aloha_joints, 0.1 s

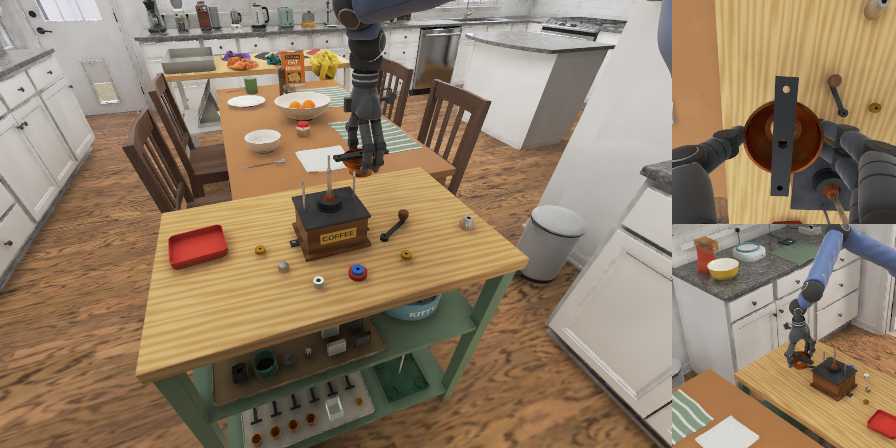R joints 127 14 -131 80 -67 40 -46, 891 -107 163, -1 0 -100, -96 -29 2, 92, tips 0 -60 177, 15 55 178, -15 55 178. Torso joints 497. Base. Head -3 38. Camera 143 -7 526, 79 -3 -62, -4 -100 0
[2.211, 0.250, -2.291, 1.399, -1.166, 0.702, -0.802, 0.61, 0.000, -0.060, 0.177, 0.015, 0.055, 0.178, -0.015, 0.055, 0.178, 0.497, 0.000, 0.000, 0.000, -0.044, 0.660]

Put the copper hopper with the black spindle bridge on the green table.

[2.131, 0.271, -2.261, 1.370, -1.175, 0.625, -0.828, 0.51, 0.000, -0.043, 0.176, 0.015, 0.041, 0.177, -0.015, 0.044, 0.177, 0.498, 0.000, 0.000, 0.000, -0.041, 0.661]
